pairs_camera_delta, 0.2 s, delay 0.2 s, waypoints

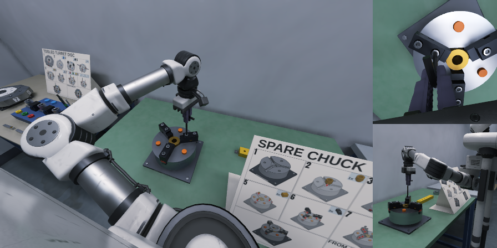R 4 -21 534, 0 72 69, -63 54 -56, 8. Base. Camera 614, 0 -72 -70

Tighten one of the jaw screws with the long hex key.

position x=-4 y=+0 z=+0 rotation rx=-0.1 ry=+38.7 rz=+37.9 grip=-8 | base forward=+0 left=+0 turn_left=+0.0
